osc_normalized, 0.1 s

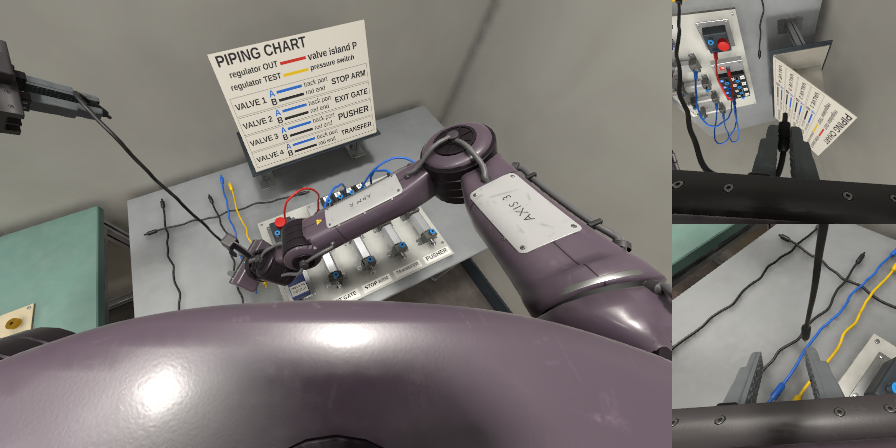R 318 255 963, 25 67 -70, 94 -35 0, 43. L 462 396 1311, 49 -50 -71, 87 37 34, 11. Base. Head 0 62. Camera 119 4 1565, 47 0 -88, 0 -100 0

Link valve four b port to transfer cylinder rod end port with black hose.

[0.067, 0.020, -0.071, -0.006, 0.008, -0.001, 0.21, 0.000, 0.000, 0.000, 0.000, 0.000, 0.000, 1.00, 0.000, 0.000, 0.000, 0.000, 0.000]
